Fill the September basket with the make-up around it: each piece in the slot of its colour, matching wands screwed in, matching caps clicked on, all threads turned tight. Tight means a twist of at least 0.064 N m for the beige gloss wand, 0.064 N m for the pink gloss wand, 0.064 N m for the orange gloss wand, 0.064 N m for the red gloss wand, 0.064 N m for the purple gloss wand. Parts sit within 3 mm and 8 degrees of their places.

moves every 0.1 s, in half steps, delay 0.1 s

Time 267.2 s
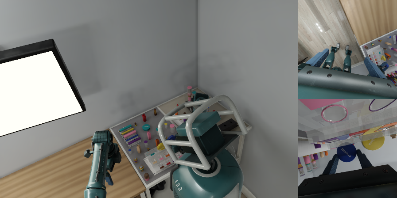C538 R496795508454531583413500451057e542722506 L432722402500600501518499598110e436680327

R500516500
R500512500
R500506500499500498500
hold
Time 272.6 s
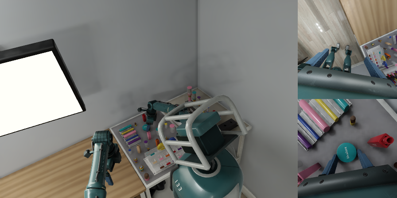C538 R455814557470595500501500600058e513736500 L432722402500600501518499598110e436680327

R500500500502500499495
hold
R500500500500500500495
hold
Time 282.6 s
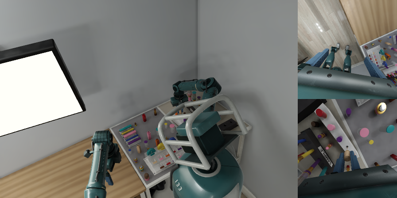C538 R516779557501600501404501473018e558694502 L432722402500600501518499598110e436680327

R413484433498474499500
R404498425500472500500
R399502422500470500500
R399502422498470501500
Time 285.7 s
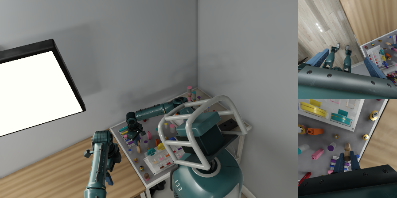C538 R442793502501600501450501414018e515725504 L432722402500600501518499598110e436680327

hold
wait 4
R499500498
R499502498
R499506498
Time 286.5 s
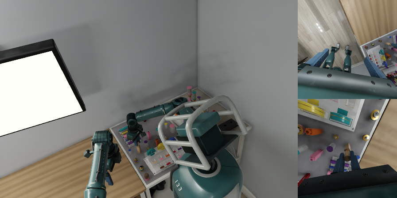C538 R442794502500600501450501414018e515725504 L432722402500600501518499598110e436680327

R500508500
R500510500
R500510500
hold
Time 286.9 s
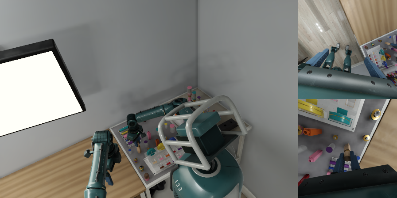C538 R442796502501600501450501414018e515725504 L432722402500600501518499598110e436680327

hold
R500506500500546500500
R500508500500592500500
R500508500500612500500
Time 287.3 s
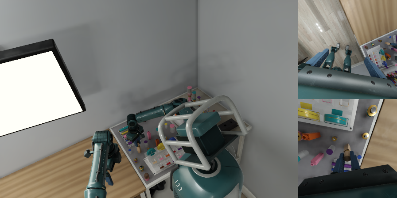C538 R442796502500600501425501434018e515726504 L432722402500600501518499598110e436680327

R500508500500614500500
R500508500500616500500
R500508500502616499500
R500508500502614499500e498500499
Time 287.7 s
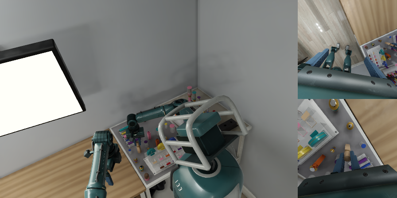C538 R442796502501600501401500510018e515727504 L432722402500600501518499598110e436680327

R500508500500614500500
R500508500500616500500
R500508500500614500500
R500508500500614500500
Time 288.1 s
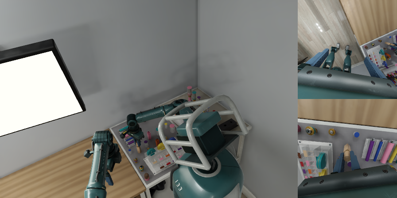C538 R442796502501600501441500580018e515728504 L432722402500600501518499598110e436680327

R500508500500614500500
R500508500502616499500
R500508500502614499500
R500508500500616500500e502502499
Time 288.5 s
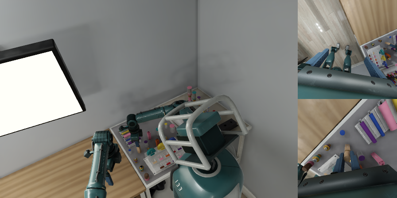C538 R442796502501600501519499598018e515729503 L432722402500600501518499598110e436680327

R500508500500614500500
R500508500500614500500
R502508499500614500500
R502508499500616500500
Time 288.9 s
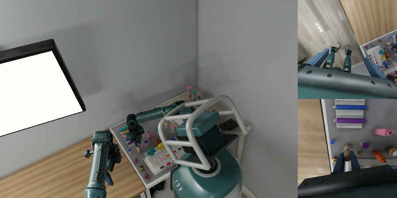C538 R442796502500600501585499552018e515730503 L432722402500600501518499598110e436680327

R502508499502614499500
R500508500499614498500
R500508500500616500500e500504500
R502508499500614500500
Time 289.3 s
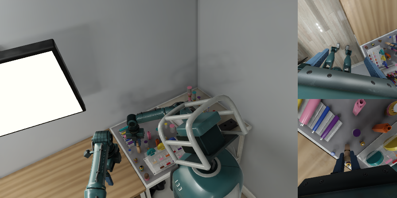C538 R442796502500600501596500472018e516731503 L432722402500600501518499598110e436680327

R502508501500606500500
R502508501499568498500
R502508499499528498500
hold
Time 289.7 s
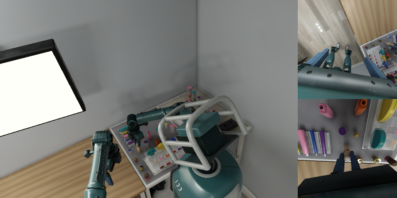C538 R442796502500600501570501429018e516732502 L432722402500600501518499598110e436681327

hold
R506490498500484500500
R508474493500462500500
R510458491500430500500
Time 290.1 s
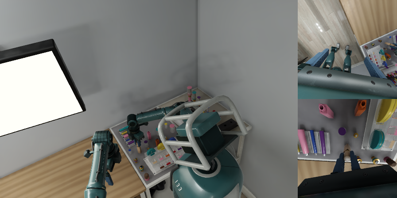C538 R443794502500600501579501438018e517731503 L432722402500600501518499598110e436681327

R514456485500406500500
R516456483500392500500
R518456482498388501500
R516456483498388501500
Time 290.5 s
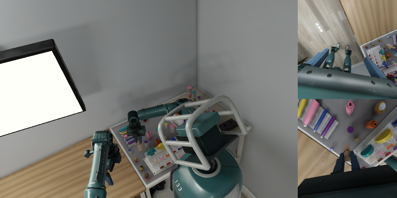C538 R446784498500600501600500508018e520726505 L432722402500600501518499598110e436681327

R518456482498388501500e513470509
R518458482500388500500
R518458482501388502500
R518462482500388500500
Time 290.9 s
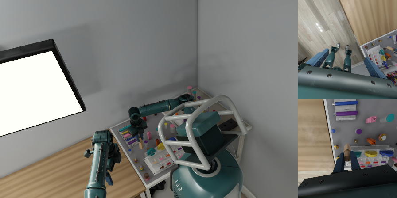C538 R449775494499600500562500578018e524720507 L432722402500600501518499598110e436680327

R516466483498388501500
R516480483500388500500
R518492482500388500500
R518498482500388500500
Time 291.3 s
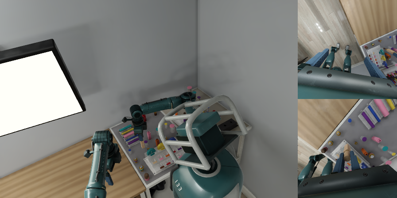C538 R452770491500600500495500600018e525718507 L432722402500600501518499598110e436680327

R518500482498388501500
R518500482499388502500
R518500482501388502500
R516500483501388502500
